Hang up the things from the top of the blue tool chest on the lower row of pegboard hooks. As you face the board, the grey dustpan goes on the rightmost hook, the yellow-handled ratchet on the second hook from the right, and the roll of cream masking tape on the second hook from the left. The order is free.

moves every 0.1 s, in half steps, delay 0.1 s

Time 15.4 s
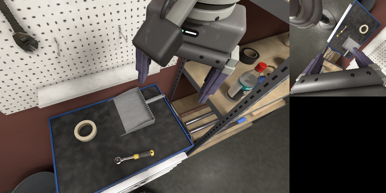C556 R514553291500600500407500536094e545472215

hold
R500504500
R500518500e500518500
R500538500e500536500
R500554500e500550500
R500562500e499554501
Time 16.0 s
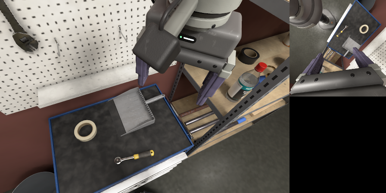C556 R514557291500600500407500536094e545477215

R500558500e500554500
R501550499e501554499
R499532499e502546496
hold
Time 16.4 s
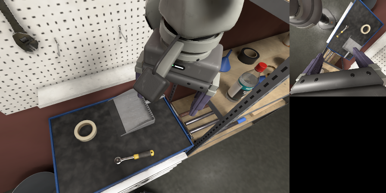C556 R514566291500600500407500536094e544484216

hold
hold
hold
R489520502500504500497
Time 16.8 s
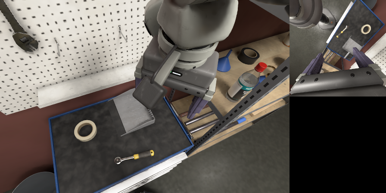C556 R514567291500600500407500536094e545487215

R474540507500510500492
R451570514500516500500
R435592520500522500486
R424608522500526500500
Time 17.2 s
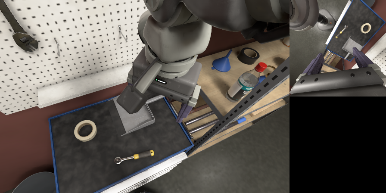C556 R509575293500600500409500542082e543488219

R421612522500528500494
R419614521501528501500
R419614521501528501495
R419614521501528501500
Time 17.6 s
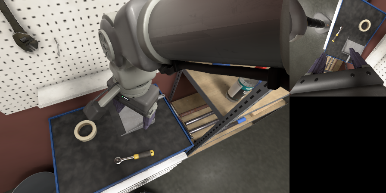C556 R494597297500600499419501558069e533493238

R419614521501528501494
R419614521501528501500
R419614521503528500494
R421612522503528500500
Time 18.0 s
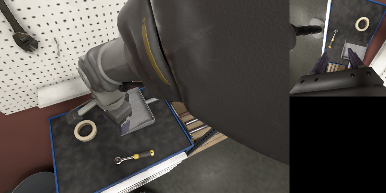C556 R482614300500600499428501569057e524499248

R421612522503528500495
R419614524501528501500
R419614524501528501500
R421614522501528501500
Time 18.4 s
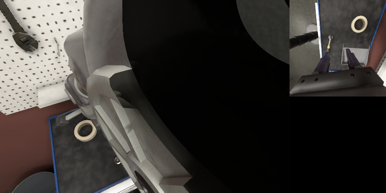C556 R469633304501600499440501580052e510512260

R421614522503528500500
R421614522503528500500
R421614522503526500497
R421614522503528503500
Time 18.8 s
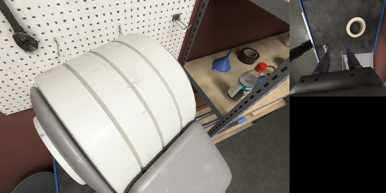C556 R455652307501600499454501589052e496529266

R421612522503528503497
R424610522503528503500
R427602520501524501500
R441582515501520501500
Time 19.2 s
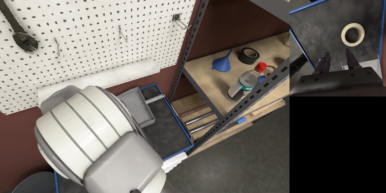C556 R442671311500600499469501595049e484549269

R458558510501514501500
R477532507
R490514504
hold
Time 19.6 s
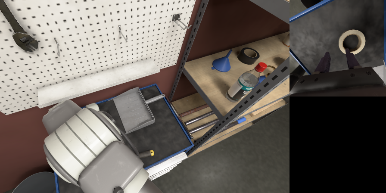C556 R435681313500600499477501597049e480565270

hold
hold
R500518506
R497540511
R493568517
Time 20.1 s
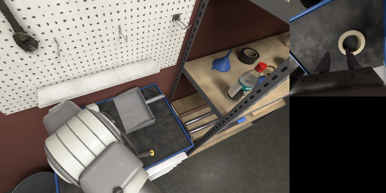C556 R435683313500600500477500597049e479568270

R492584521
R495584515
R498572510
R498552504
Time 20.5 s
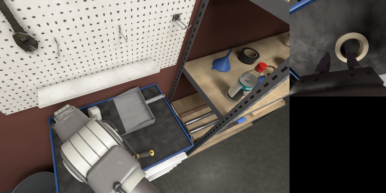C556 R434696316500600499477501597049e480585271

R499534501
R500518500
hold
hold
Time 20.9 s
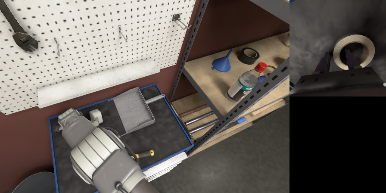C556 R433702317500600499477501597049e480589271

R501500499500500500460
R500500500500500500460
R500500500500500500460
hold
hold
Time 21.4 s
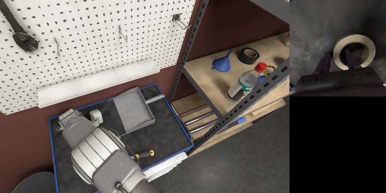C556 R433702317500600499477500597049e480590271

R500498500500500500472
hold
hold
hold
hold
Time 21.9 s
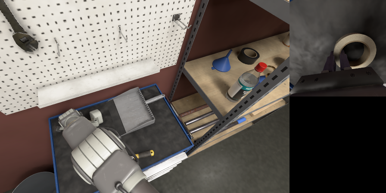C556 R433702317500600499477501597018e480590271

hold
hold
R501498499
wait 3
R502476493
R506454486503500500500
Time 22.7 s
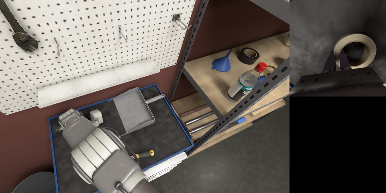C556 R434702317500600499477501597018e480590271

R513428475509492498500
R520414469515484492500
R523410463521474487500
R525412465526468485500
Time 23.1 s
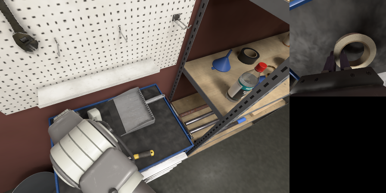C556 R436690313501600505472495596018e478574269

R526416466529466482500
R524416470531464483500
R521414473531464483500
R518414478531464483500
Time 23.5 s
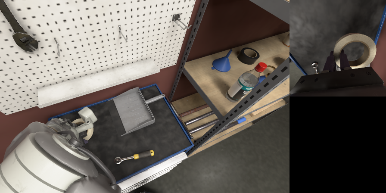C556 R440675307507597525450482584018e470552252

R515412487532464482500
R512412492532464482500
R507410499532464482500
R504410504531464483500
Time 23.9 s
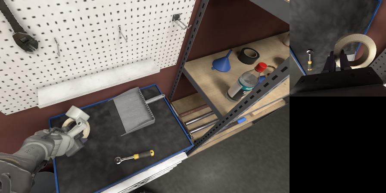C556 R442662305509591542433474570018e468544239

R504410510531464483500
R505408514532464482500
R506406519534464484500
R509406522532464485500
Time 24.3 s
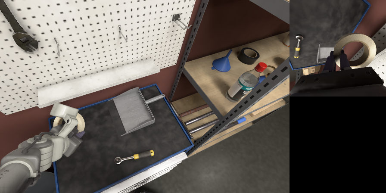C556 R443647307506581558418471549018e466538223

R511406528532464485500
R515404535532466485500
R516402542532466485500
R519400545532466485500
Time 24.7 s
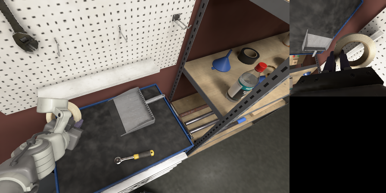C556 R445631312499569573407472525018e466535209

R523400550532464485500
R524400551532464485500e483546445
R525398552532464485500e479558452
R524400551532464485500e475568466
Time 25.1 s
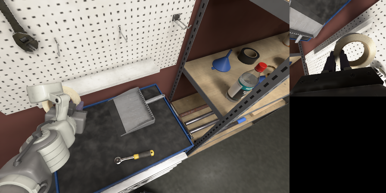C556 R449612321486553583402479497018e465541198

R524400551532464485500e474572483
R522400552532464485500
R522402552532466485500
R521408548529468488500e478554530
